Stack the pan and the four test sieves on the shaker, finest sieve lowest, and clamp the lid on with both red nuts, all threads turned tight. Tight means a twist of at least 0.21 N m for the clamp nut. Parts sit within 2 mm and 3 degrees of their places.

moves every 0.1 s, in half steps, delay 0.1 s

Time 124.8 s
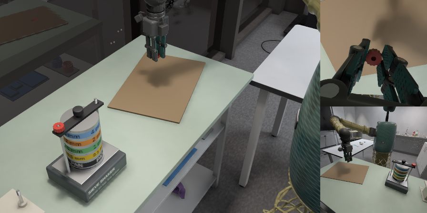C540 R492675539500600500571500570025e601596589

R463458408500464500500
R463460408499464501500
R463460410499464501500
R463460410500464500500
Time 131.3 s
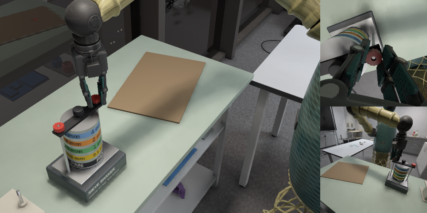C540 R453652445500600499597500526025e538569526

R500500503503610500500
R500500503503612500500
R500500503503612500500e513450459
R500500503503612500500
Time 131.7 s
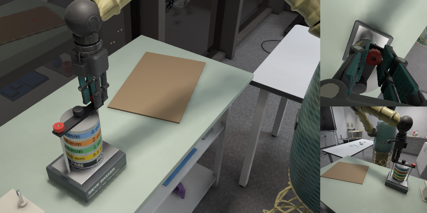C540 R453652445500600499584500446025e540560520

R500500503503612500500
R500500503503612500500e516450448
R500500503503612500500
R500500503503612500500
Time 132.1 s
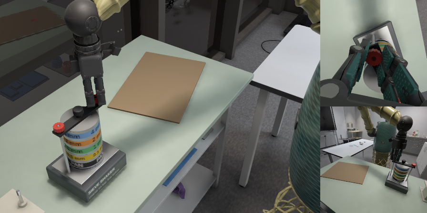C540 R453652445500600499517499401025e543550511

R500500506503612500500e518452432
R500500506503612500500
R500500506504612501500
R500500506504612501500
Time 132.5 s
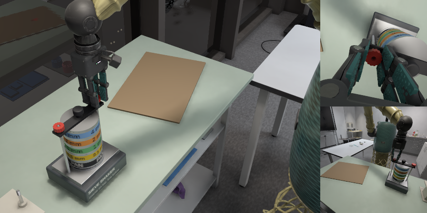C540 R453652445500600498438499421025e547541498

R500500506503612500500e515464413
R500500506504610499500
R500498506504606499500
R500498506504604499500e508488451
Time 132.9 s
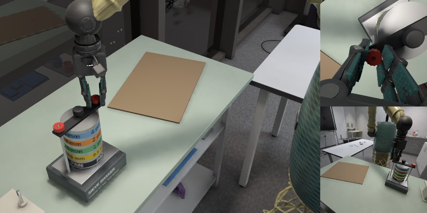C540 R453652445500600499400500492025e550534482

R500498506503602500500
R498498507503592500500
R500498506503556500500
hold
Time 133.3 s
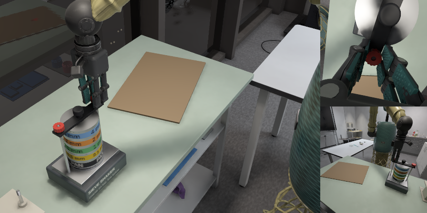C540 R453652445500600499418501557025e551532475

hold
R501500501500500500500
hold
hold
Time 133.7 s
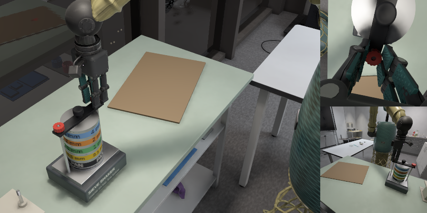C540 R453652445500600499420500560024e551532475

hold
hold
R500500500
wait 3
R500500503500454500511
R499500504500408500500
R500500506500392500500
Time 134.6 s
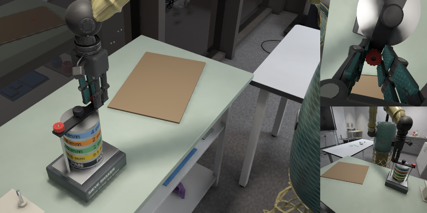C540 R453652445500600500408500540032e551533478

R503500500500392500500e476554618
R501498496500392500500e470570630
R499500501499392499500
R499502501499390499500
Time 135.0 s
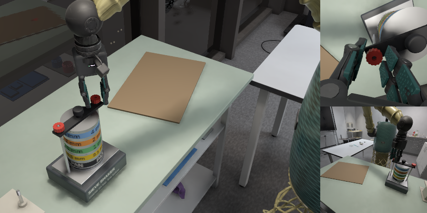C540 R453652445500600500408500460036e546543502

R501500496499390499500
R500500497500390500500
R500502500500390500500
R500502500499390499500
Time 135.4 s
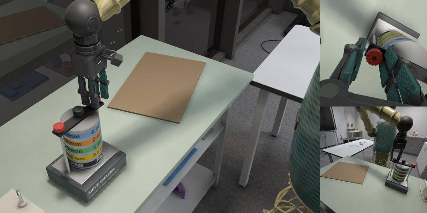C540 R453652445500600500468500405036e542554515

R501500499499390499500e488542534
R501500499499390499500
R501500499499390499500
R500500500499392499500
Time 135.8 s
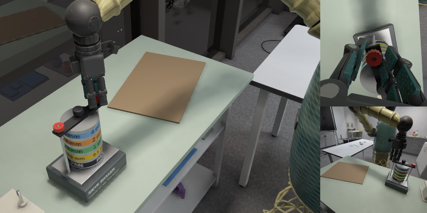C540 R453652445500600500549500413036e539564523

R499500499500394500500
R500500497500394500500
R501500499499394499500
R500502500499394499500
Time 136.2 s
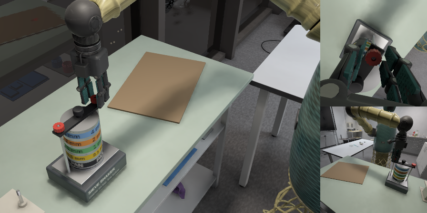C540 R453652445500600500597500475036e537573528

R500500500500396500500
R500500497500394500500
R500500497499394499500
R500500500499396499500
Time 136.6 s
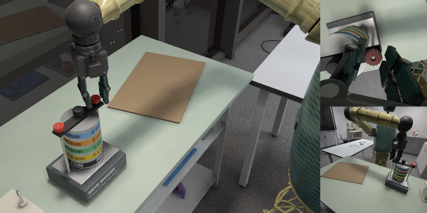C540 R453652445500600500585500552036e535581532

R500500500499396499500
R501500499500394500500
R501500499500394500500
R500500500500396500500
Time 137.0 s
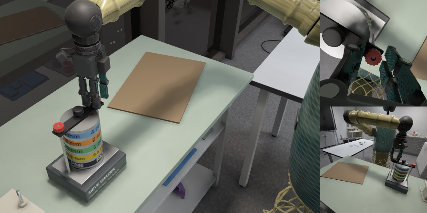C540 R453652445500600500522500597036e533588534

R500502500499394499500
R500500497499408499500
R500500497500448500500
hold
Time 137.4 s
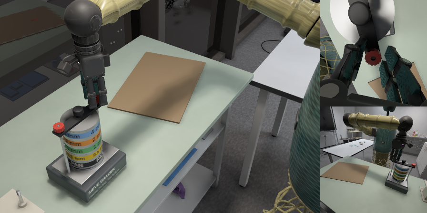C540 R453652445500600500454500589036e532594535

hold
R500500500500500500485
hold
hold
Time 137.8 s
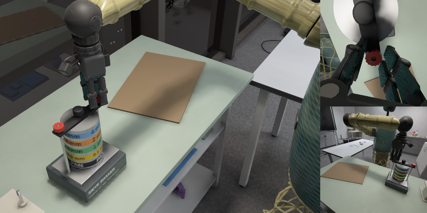C540 R453652445500600500452500587025e532594535

hold
hold
R500498500500500500495
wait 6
R500498500500544500500
R501498501501588501500
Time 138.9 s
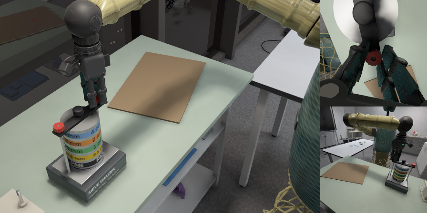C540 R453652445500600500455500589024e532594535

R501498501501604501500
R501498501501606501500
R501498501503606500500
R501498501501606499500
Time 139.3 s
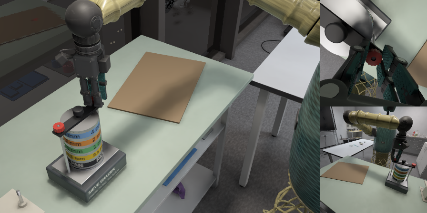C540 R453652445500600500531500595024e533589534

R501498501500608500500
R500498503503606500500
R500498503503606500500
R500498503503606500500
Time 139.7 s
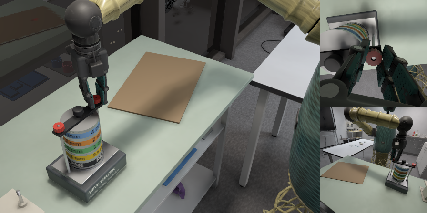C540 R453652445500600500589500545024e535582532

R500498503503608500500
R500498503503608500500
R500498503501606501500
R500498503501606501500
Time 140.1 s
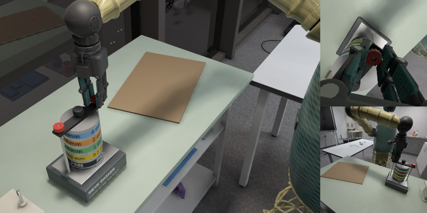C540 R453652445500600499594500467024e536575529

R500498503503608500500
R500498503503608500500
R500498503503610500500
R501498504503612500500
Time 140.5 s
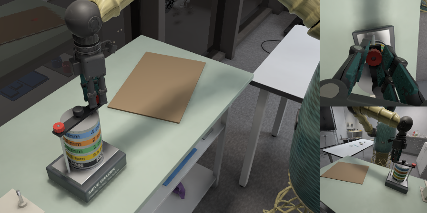C540 R453652445500600499541499409024e539566524

R501498504503612500500
R501498504503612500500
R501498504503612500500e515448452
R501498504503612500500
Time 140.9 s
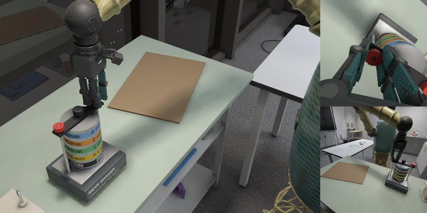C540 R453653445500600499460499409024e541557518

R500498506503612500500
R500498506503612500500
R500498506503612500500
R500498506503610500500e517452428
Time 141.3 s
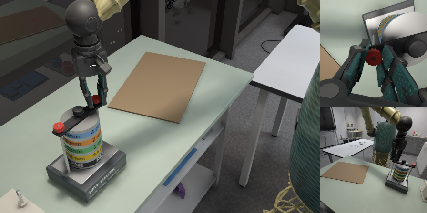C540 R453653445500600499405499469024e544547507

R500498506504612499500
R500498506504612499500
R500498506503596500500
R500498506503552500500
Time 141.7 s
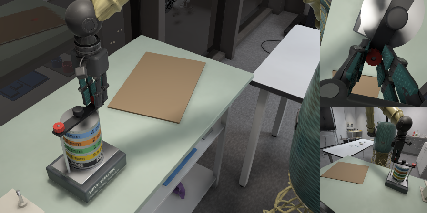C540 R453653445500600499412501548024e548538493

R498498507503516500500
hold
hold
R500500500500500500500
hold
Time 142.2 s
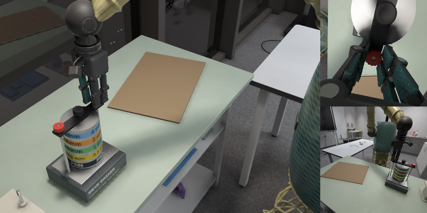C540 R453653445500600499420501560024e549536488

hold
hold
R500500500
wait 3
R500498503503452500511
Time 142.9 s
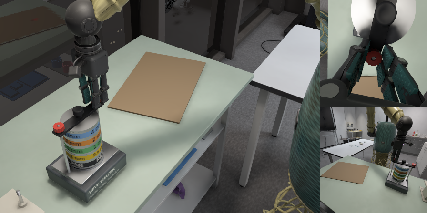C540 R453653445500600499420501560024e549536488

R499498504503406500500
R500498506499390499500e477554600
R500500503499390499500
R499502501497390500500
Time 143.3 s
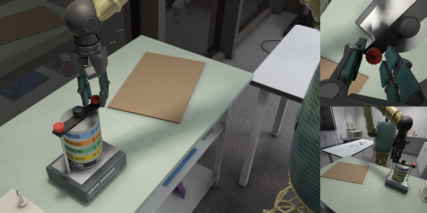C540 R453652446500600500400500499035e546542500

R501500496499388499500
R503500497500388500500
R500500500500390500500
R500502500499390499500
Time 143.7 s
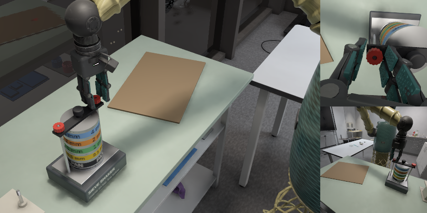C540 R453652445500600500434500425035e542553514

R500502497499390499500
R501500499499390499500
R501500499499390499500
R500500500500392500500
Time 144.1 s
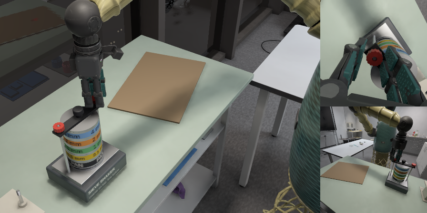C540 R453652446500600500511500401035e539564522

R499500499499394501500
R500500497499394499500
R501502499499394499500
R500502500499396499500
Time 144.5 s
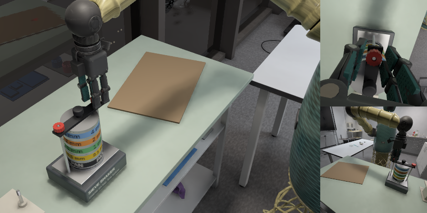C540 R453652445500600500580500440035e537573528

R500500500500396500500
R501500499500394500500
R501500499500394500500
R499500499499396499500
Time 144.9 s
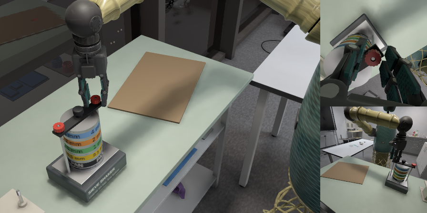C540 R453652446500600500599500515035e535581532

R500500500499396499500
R500500500500394500500
R501500499500394500500
R500500497500394500500
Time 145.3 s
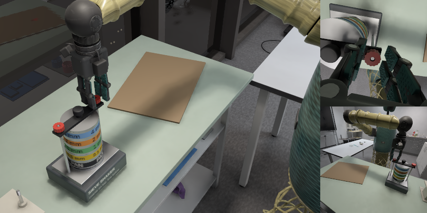C540 R453652446500600500558500581035e534587534

R500500497500396500500
R501500499499394499500
R501500499499394499500
R500500500500408500500
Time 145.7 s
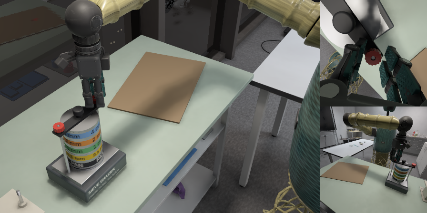C540 R453652446500600500483500599035e532593535

R500500500500448500500
R501498499500484500500
hold
R500500500500500500486
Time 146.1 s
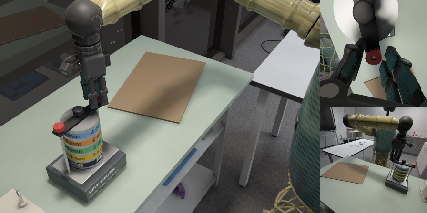C540 R453652446500600500451500587035e532596536

hold
hold
hold
hold
R500500500500500500495
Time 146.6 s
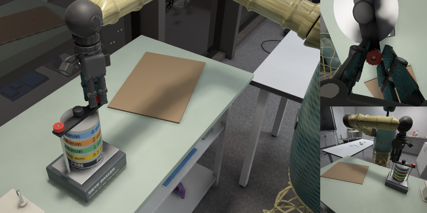C540 R453652446500600500451500587025e532596536

hold
hold
R500500500501546501500
R500500500501590501500
R500500500501604501500
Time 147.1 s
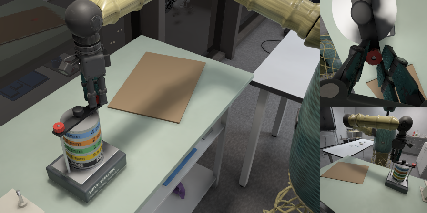C540 R453652445500600500463500593025e532595536

R499500501503606500500
R499500501501606499500
R499500501503606500500
R499500501503608500500
